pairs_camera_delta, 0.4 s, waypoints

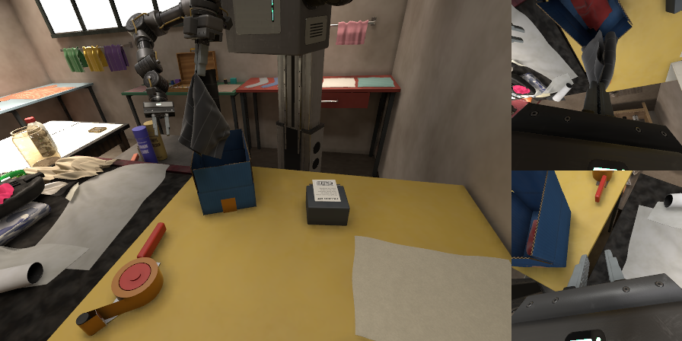R -362 -145 924, 17 98 -14, -94 12 -31, 30. L -146 -262 628, -15 93 34, 66 35 -67, 2. Base. Camera 1366, -8 -84 -54

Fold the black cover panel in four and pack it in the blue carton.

R: position x=+10 y=-5 z=-20 rotation rx=-5.5 ry=+0.0 rz=-5.1 | L: position x=-7 y=+5 z=-10 rotation rx=+1.8 ry=-14.9 rz=-5.0 grip=+3 | base forward=+0 left=+0 turn_left=+0.0
